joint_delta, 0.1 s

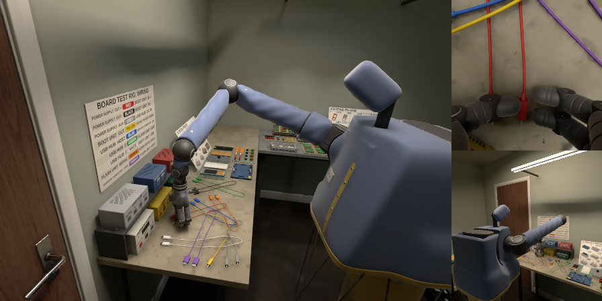R joints 110 25 -124 104 -61 11 46, 756 -100 10, 1 1 -100, -51 86 0, 15, tips 0 -19 159, 15 18 161, -15 18 161. Torso joints 637. Base. Camera 532 771 739, 4 -92 -38, -100 -6 5

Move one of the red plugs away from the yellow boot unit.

R499495500504503498509499t500500500i500500500m500500500
